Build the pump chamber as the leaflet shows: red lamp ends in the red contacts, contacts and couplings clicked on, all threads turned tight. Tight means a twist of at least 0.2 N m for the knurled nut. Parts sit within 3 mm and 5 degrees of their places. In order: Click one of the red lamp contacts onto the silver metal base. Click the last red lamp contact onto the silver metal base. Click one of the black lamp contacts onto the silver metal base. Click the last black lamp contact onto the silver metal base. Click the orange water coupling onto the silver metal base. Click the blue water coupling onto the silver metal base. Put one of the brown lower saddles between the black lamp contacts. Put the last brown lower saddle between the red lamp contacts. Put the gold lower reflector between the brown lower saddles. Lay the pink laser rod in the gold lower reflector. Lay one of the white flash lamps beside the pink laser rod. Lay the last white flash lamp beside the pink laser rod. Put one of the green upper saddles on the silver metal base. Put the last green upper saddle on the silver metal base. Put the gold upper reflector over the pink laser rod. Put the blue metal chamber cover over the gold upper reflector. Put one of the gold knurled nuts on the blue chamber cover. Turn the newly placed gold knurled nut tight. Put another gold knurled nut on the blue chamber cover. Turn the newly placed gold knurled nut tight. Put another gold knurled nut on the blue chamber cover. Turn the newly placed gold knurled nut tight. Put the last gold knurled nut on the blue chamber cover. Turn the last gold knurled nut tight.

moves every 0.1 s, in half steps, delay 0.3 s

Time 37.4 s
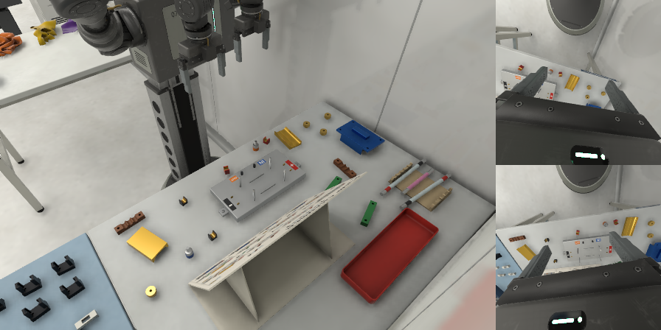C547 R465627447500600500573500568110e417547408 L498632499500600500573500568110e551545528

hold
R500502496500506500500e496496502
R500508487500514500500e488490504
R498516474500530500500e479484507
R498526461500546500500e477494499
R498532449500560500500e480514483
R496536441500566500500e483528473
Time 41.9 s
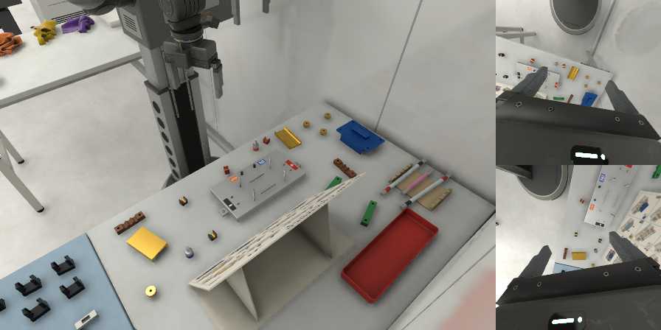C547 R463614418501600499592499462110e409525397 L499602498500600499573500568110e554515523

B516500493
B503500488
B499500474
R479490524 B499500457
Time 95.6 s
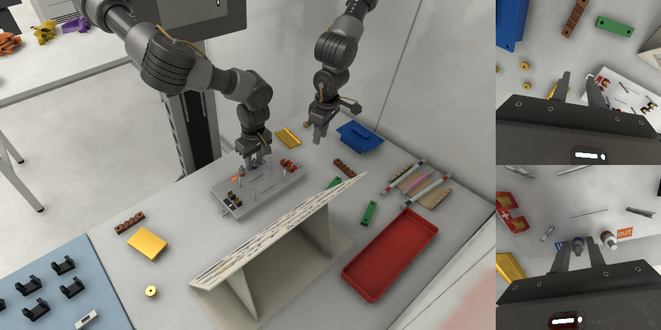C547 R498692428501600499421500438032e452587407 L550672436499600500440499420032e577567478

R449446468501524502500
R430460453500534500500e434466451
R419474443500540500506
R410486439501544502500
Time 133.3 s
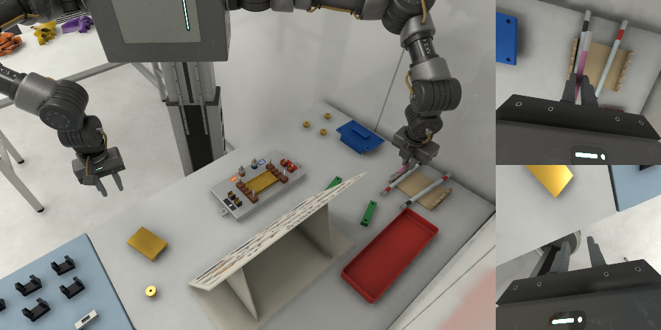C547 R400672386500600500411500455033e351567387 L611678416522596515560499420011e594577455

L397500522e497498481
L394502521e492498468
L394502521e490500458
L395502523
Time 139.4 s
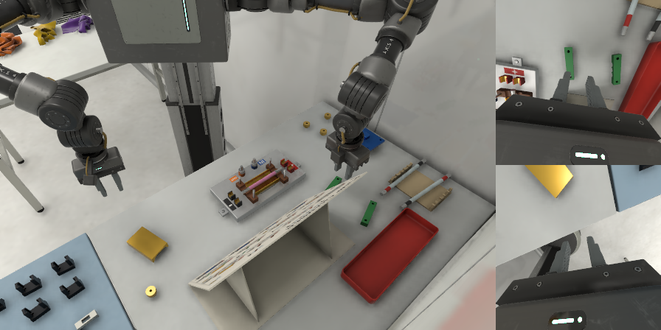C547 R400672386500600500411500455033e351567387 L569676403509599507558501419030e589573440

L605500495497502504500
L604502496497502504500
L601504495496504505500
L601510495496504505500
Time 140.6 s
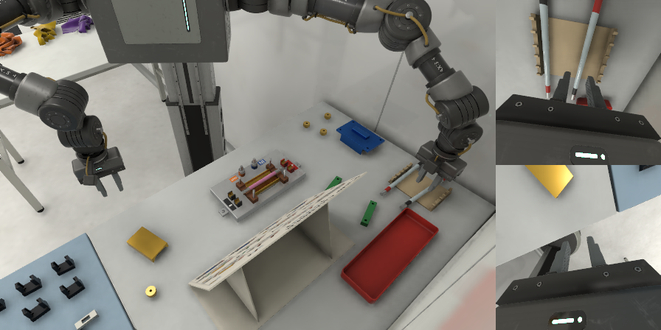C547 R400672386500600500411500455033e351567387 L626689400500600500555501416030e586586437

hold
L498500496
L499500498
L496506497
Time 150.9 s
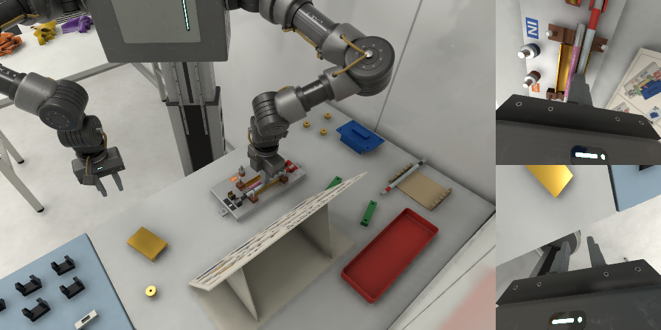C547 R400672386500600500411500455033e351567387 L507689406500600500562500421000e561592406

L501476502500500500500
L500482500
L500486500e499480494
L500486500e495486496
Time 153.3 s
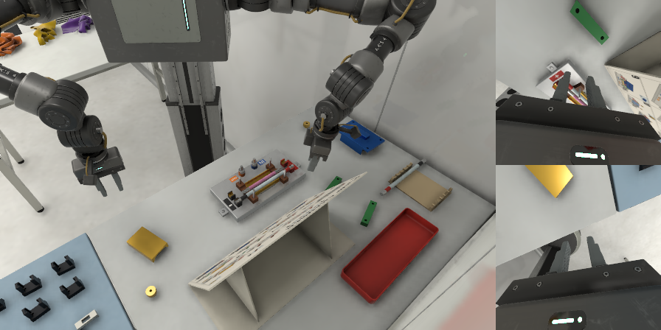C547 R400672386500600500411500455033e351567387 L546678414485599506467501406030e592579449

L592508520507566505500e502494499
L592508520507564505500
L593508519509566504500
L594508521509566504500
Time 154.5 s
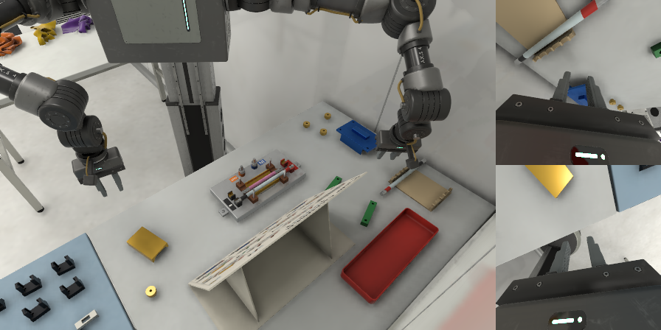C547 R400672386500600500411500455033e351567387 L607683427509593536402501522030e591579447

L594510512509564495500e505516518
L580514510507554496500e505516518
L560518507504542495500
L535520502503526496500
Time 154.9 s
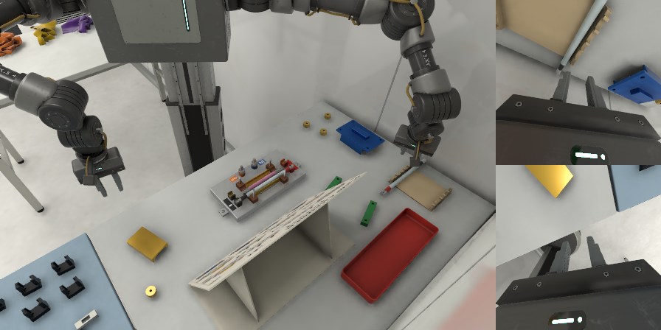C547 R400672386500600500411500455033e351567387 L628685430529590533424500565030e591582449

L513516500501512497500
hold
hold
hold
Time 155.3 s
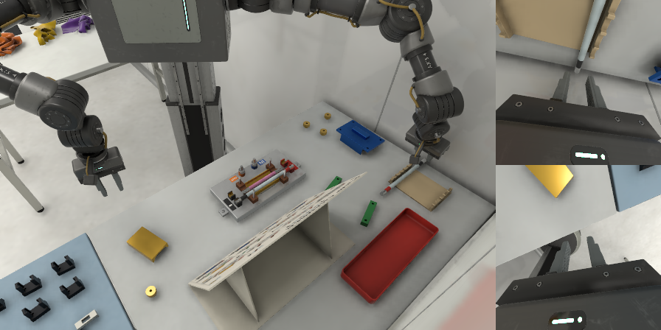C547 R400672386500600500411500455033e351567387 L637689431537588529439499579030e591584449

L500500500
L500502500
L499508498
L496516497
L496526497
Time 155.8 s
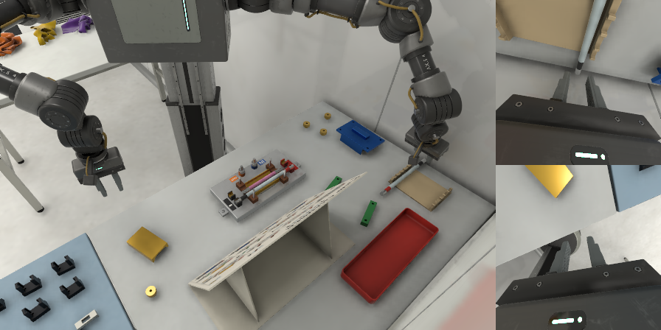C547 R400672386500600500411500455033e351567387 L637689431537588529439500580030e591584450

L499532498
L500526500
L500514500500498500478
L500506500
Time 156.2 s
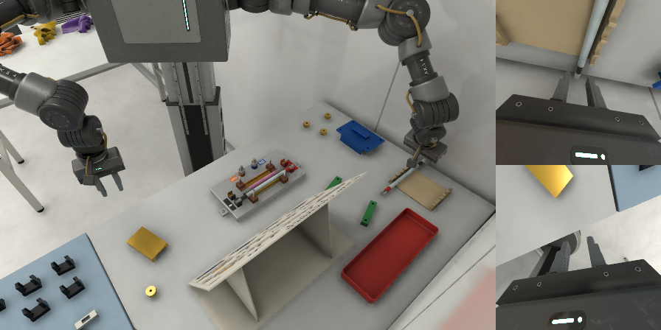C547 R400672386500600500411500455033e351567387 L636693431537588529439500580030e590588446

L500502500
hold
L498500501
hold
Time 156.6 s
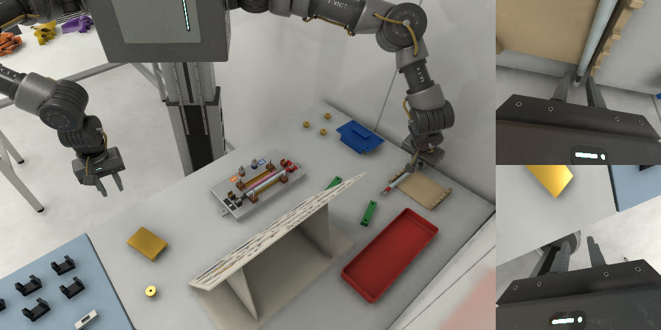C547 R400672386500600500411500455033e351567387 L637696431537588529439500579023e589589445

hold
L500500500500500500496
L500500500500500500504
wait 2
L500490500
L500478500
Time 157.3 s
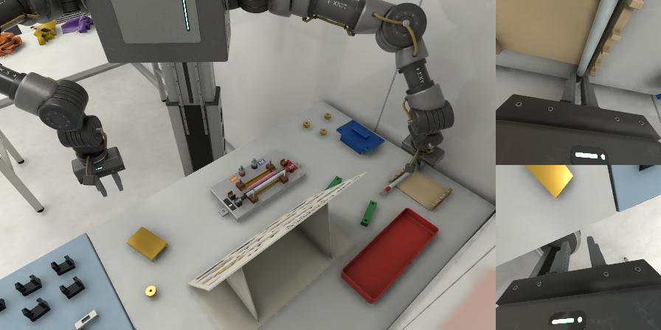C547 R400672386500600500411500455033e351567387 L637696431537588529439500579011e589589445

L500458500
L498442501
L490436498500502500500
L479442495499504503500
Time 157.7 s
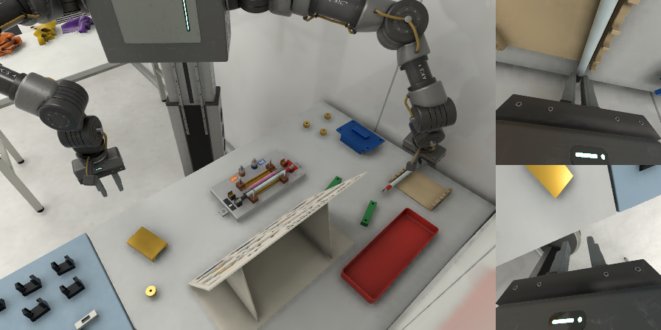C547 R400672386500600500411500455033e351567387 L637692431537588529439500579011e590586448

L453456484498508505500
L426472475499514507500
L409484468500516509500
L401490466498518510500
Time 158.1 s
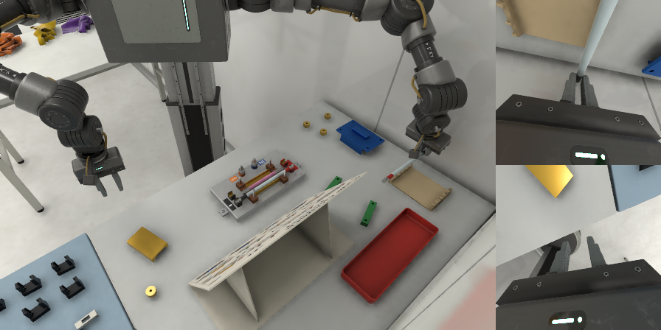C547 R400672386500600500411500455033e351567387 L631680429536589527442500581011e593580456

L398494465498518513500
L396494464498518513500
L394494465499518512500
L391494464499520512500e490494458
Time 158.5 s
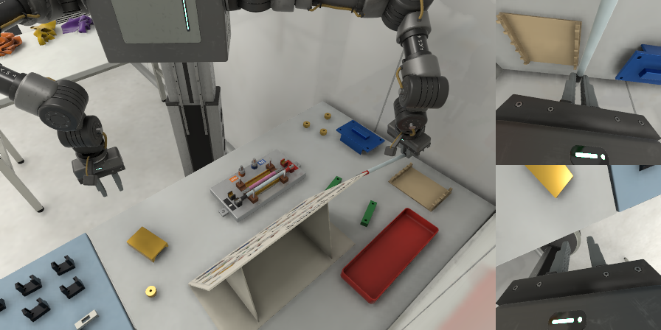C547 R400672386500600500411500455033e351567387 L611677422534592521453497588011e594578456

L391494464498520513500
L395492462498518513500
L397494466499518512500
L397494466499518512500e479492441
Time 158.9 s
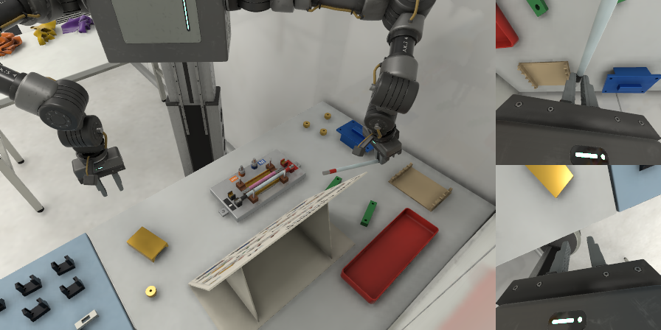C547 R400672386500600500411500455033e351567387 L589676414529595514467496594011e592577448

L395494467498518513500e471488436
L393492463498520513500e469490435
L392492466498520513500e464496435
L395492467498518513500e458488432
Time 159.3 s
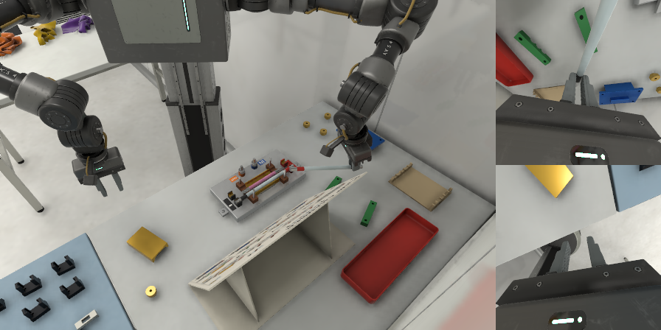C547 R400672386500600500411500455033e351567387 L567674407523597509480495598011e587576436

L397492466499518512500e454484429
L397492466499520512500e451486431
L394492465498520513500
L391492464498520513500
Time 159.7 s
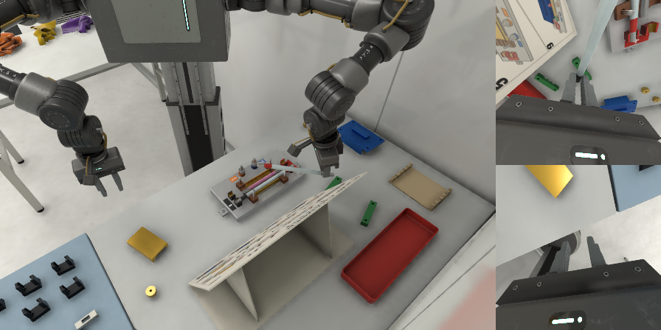C547 R400672386500600500411500455033e351567387 L544673399516599505495495600011e578574421

L395494467498518513500
L397492466498518513500
L400492468497518511500
L406492470498518510500e440496454
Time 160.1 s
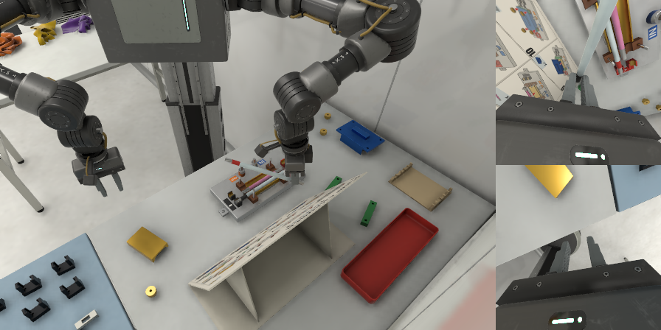C547 R400672386500600500411500455033e351567387 L521671391508600502510497599011e566574407

L430494478499514507500
L459496485498508505500
L482498496
hold
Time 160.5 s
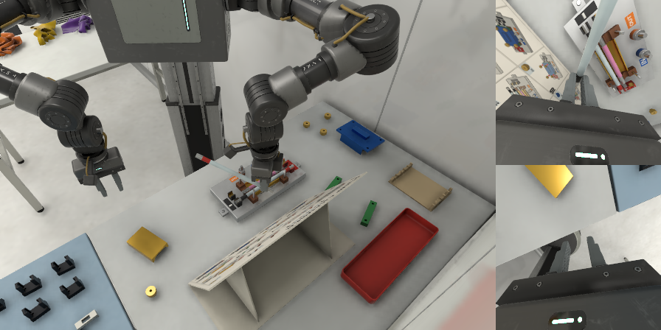C547 R400672386500600500411500455033e351567387 L502670385502600500522499598011e553574398

hold
hold
L497500499 B499500502
R498500501 B491500512
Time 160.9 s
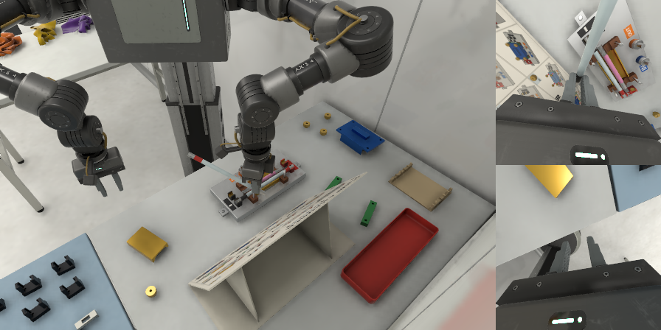C547 R400672386500600500411500455033e351567387 L500670385500600500523500597011e552574397

B478499528
L509498509 B465499537
B460499537
R502494512 B462500535
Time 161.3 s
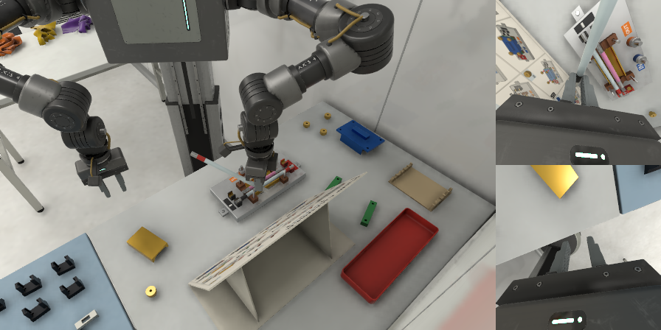C547 R406673387500600501414501449033e358567386 L506670392501600501517499599011e558574409

L494494505 B474501522
R491506491 B489501505
L492506480
hold
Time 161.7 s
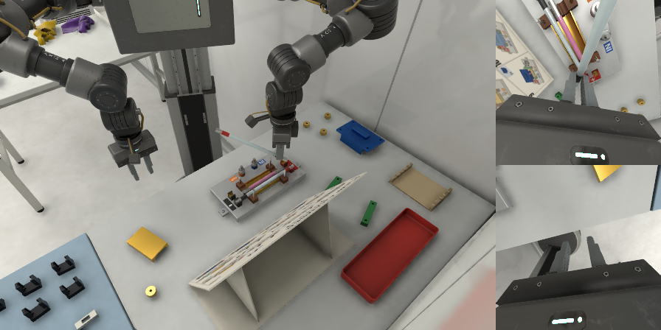C547 R420671404499600499420499440033e370567393 L518669420500600498505502600011e567574440

hold
hold
hold
hold
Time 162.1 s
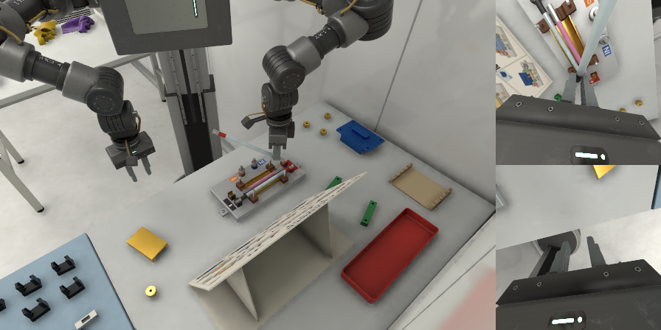C547 R417673400500600501420500441033e369567394 L515670415501600501506499600011e565574438

hold
L498502492
hold
B500500500
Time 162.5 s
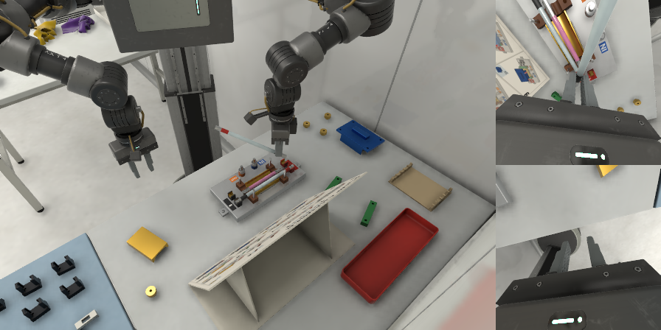C547 R418672402500600500420500440033e369567394 L516669418500600499506501600011e566574439

L498494505500494500500
L496488502502484499500
L491476496506468499500
L487464496511454499500e482466487
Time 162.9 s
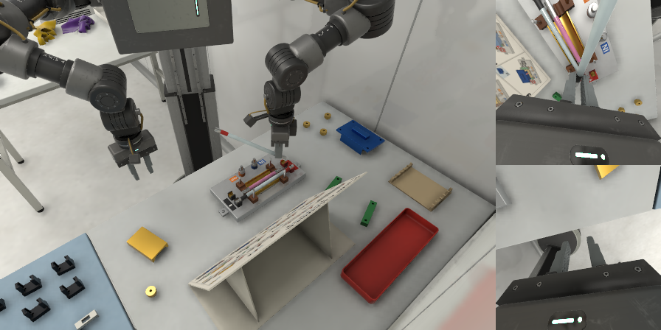C547 R418672402500600500420500440033e369567394 L517669418500600500504500600011e566574439

L485456497514442497500e477452482
L484450499514436497500e479452486
L484448499514432497500e478446489
L484450499515432499500e487456496
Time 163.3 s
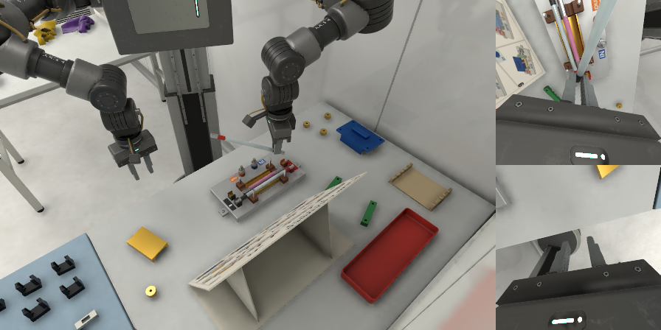C547 R418672402500600500420500440033e369567394 L514663417501600507473494596011e562567436

L482450496515432499500e496470502
L479450495514432502500e504482507
L477458494513434504500e509492509
L471468492512436505500e511500508
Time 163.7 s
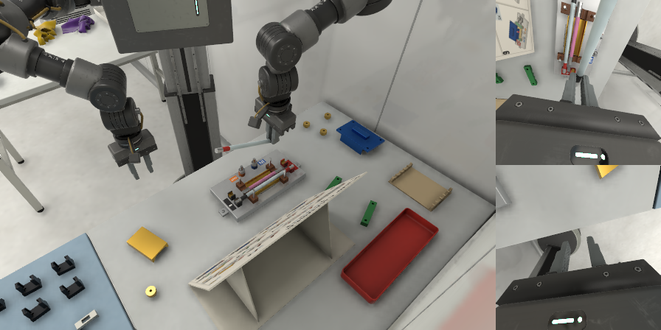C547 R418672402500600500420500440033e369567394 L510652416496598517430485569011e560558435

L462480488511436508500e510508506
L452490482508434512500
L446496478508434512500
L445500477508434512500
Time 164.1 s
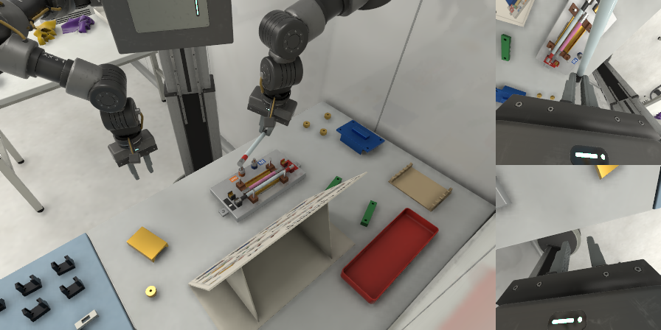C547 R418672402500600500420500440033e369567394 L504644414483596521406477527011e561558437

L452504477506434512500
L459512483505436513500
L469524484500436513500
L479538486498434514500
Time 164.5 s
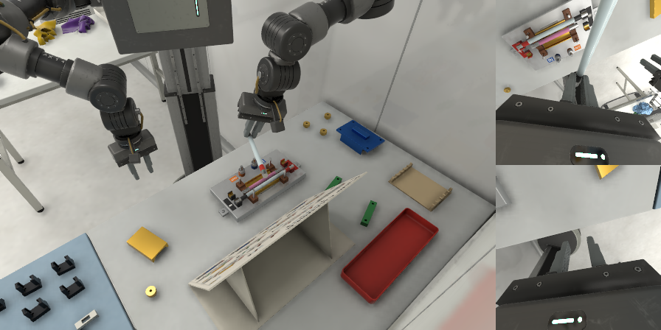C547 R418672402500600500420500440033e369567394 L493644409466593514408469478011e564565437

L485546488498434514500
L487548489497432515500
L489548488496434513500
L490548489496436513500
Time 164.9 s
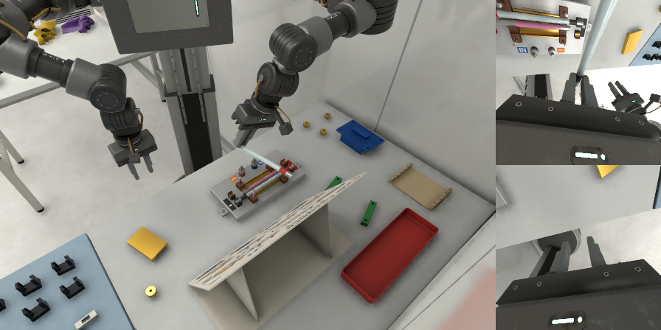C547 R418672402500600500420500440033e369567394 L488652406454589494432461438011e570577443

L491548487493434513500
L494548488489434510500
L495550487488432508500
L495548487488432506500
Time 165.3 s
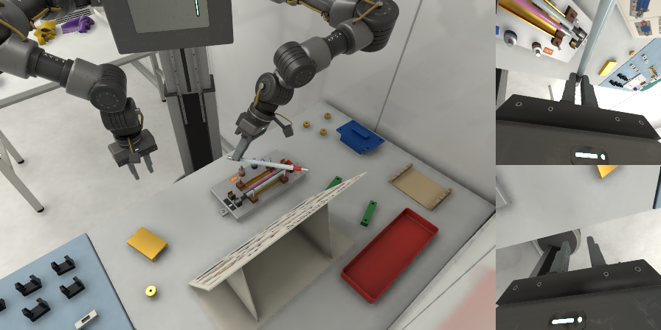C547 R418672402500600500420500440033e369567394 L485662403455584469473454415011e573590448

L496548488488432506500e463570494
L497548490488432506500e456574494
L498550492487440505500e454576499
L497548495488452504500e461564502
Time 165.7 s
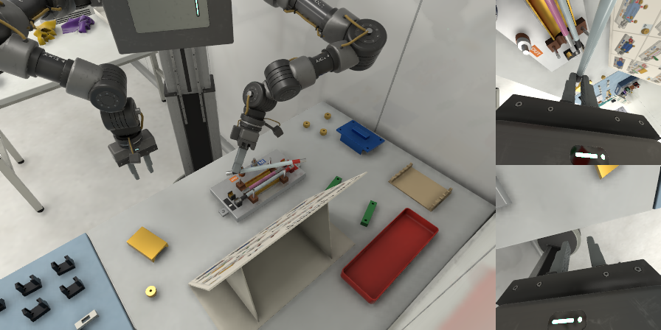C547 R418672402500600500420500440033e369567394 L485672400472578444520447417011e568605449

L499540498494468501500e470540500
L500528500497484499500e483514493
L500516500e494500492
L500506500e498498496
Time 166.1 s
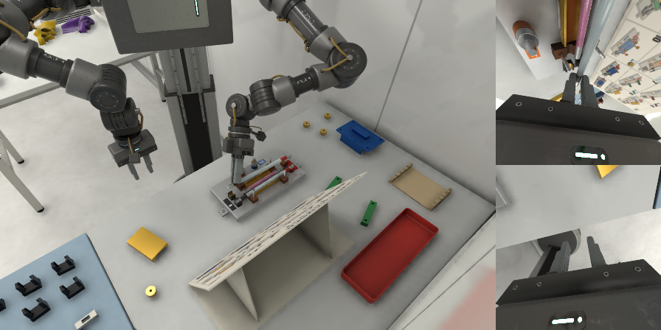C547 R418672402500600500420500440033e369567394 L484682399493573432549443434011e560618449

L501502502500500500500
hold
hold
L497500499
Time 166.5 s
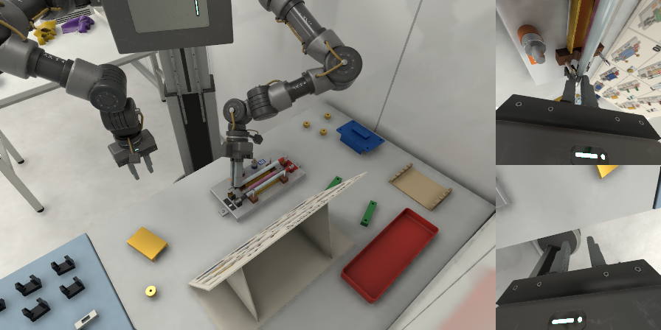C547 R418672402500600500420500440033e369567394 L485684399494572431551443436011e559618448

L497506499
L497514499500502500500
L499520498
L499522498
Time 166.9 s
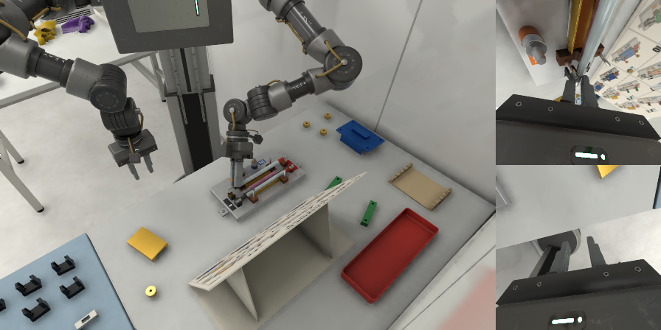C547 R418672402500600500420500440033e369567394 L484685399494572431551443436011e559618448

L500520500
L500512500
L500508500
hold
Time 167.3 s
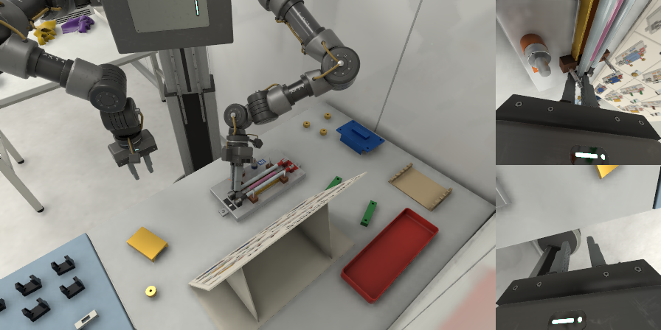C547 R418672402500600500420500440033e369567394 L484689399494572431551443436011e557616445

hold
L500502500502500499510
L500498500502500499506
hold
hold
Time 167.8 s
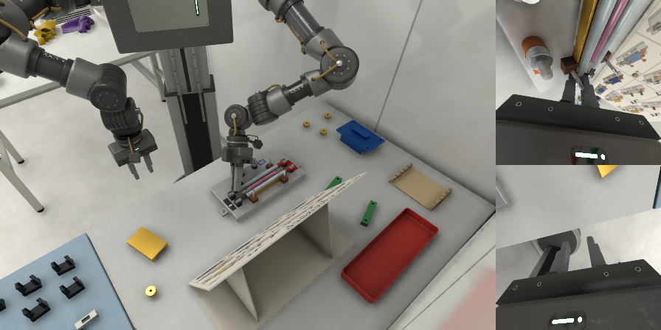C547 R418672402500600500420500440033e369567394 L484689399494572431551442436011e557616445

hold
hold
hold
hold
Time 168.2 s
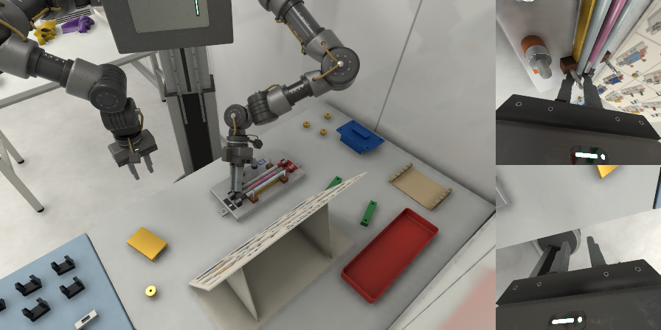C547 R418672402500600500420500440033e369567394 L484689399494572431550443435021e557617446

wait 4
L498500501
hold
hold
hold
L499488503
L498474501500504500500
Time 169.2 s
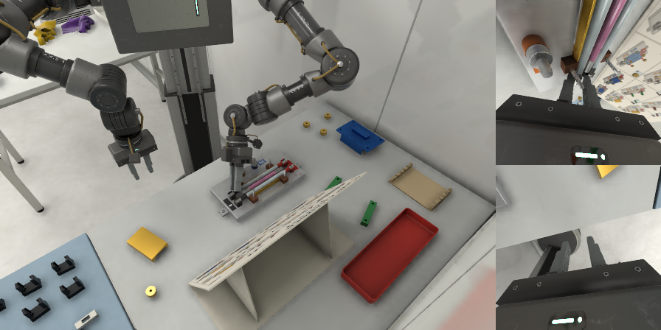C547 R418672402500600500420500440033e369567394 L484689399494572431550443435017e557617446

L495454503504516498500
L496436502507528496500e523480506
L502424504512544496500e534440491
L511428503515558494521e543410491
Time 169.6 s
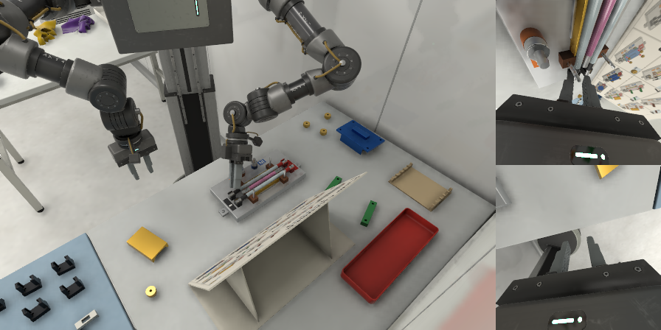C547 R418672402500600500420500440033e369567394 L483684399491573432547443432017e559617448

L532450510518564491500e559412514
L555472514517566489500
L574488513514568488500
L586496514513568486500
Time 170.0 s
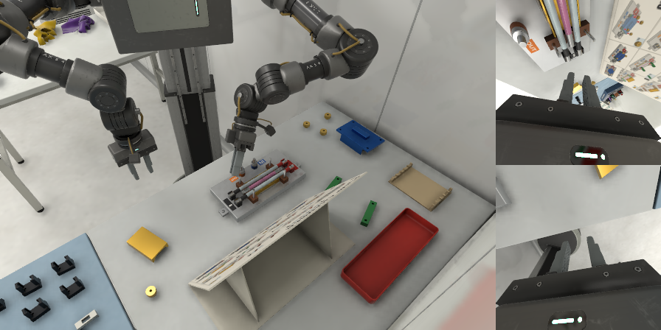C547 R418672402500600500420500440033e369567394 L486670400471580448514449415024e569602449

L591500514511566486500
L591502514510566484500
L592502513506566481500
L596502511503568480500
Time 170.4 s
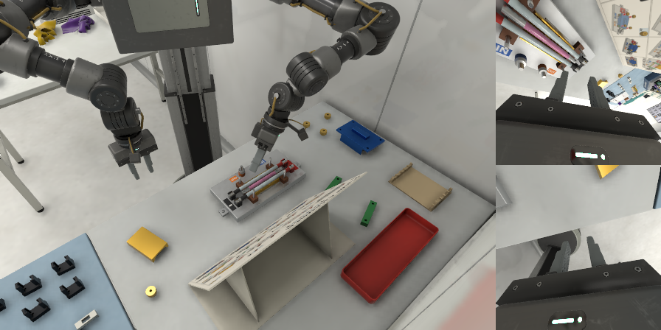C547 R418672402500600500420500440033e369567394 L503668404460587473466458415038e579592457

L596502511501566481500e500462491
L597502513501566479500e494460480
L598502510501568479500
L597502508501566479500
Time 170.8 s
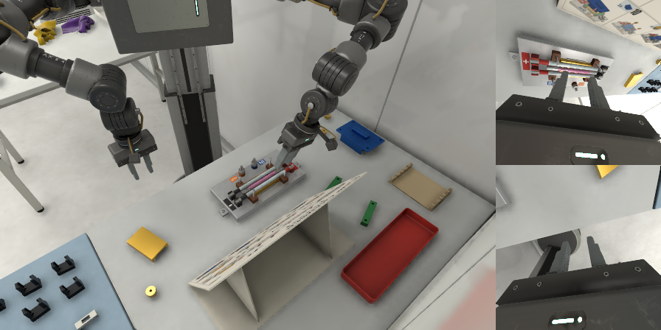C547 R418672402500600500420500440033e369567394 L523669406464593495425468442038e581584458

L597502508496566479500
L596502507493566481500
L590510505489566483500
L579520504487566484500
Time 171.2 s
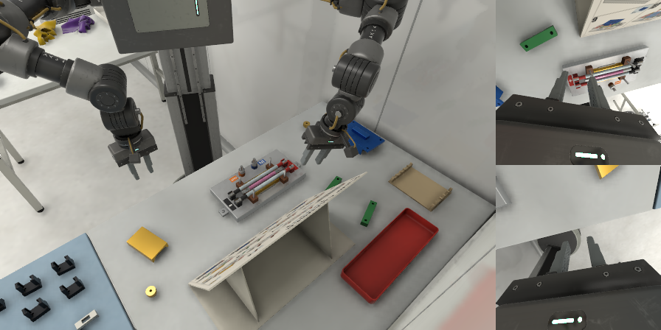C547 R418672402500600500420500440033e369567394 L544669409478597509403480485038e580577455

L552544500485568485500
L528566497486564487500
L512576496488554490500e493526495
L504570498489542492500
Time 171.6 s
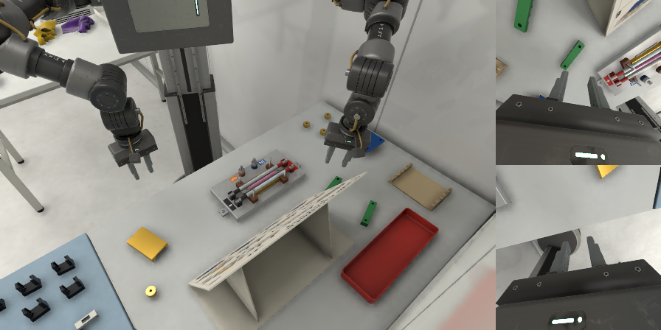C547 R418672402500600500420500440033e369567394 L560674409493600507406491534038e580576456

L499550498491526496500
L498532501495512498500
L500512500
L500504500500500500500
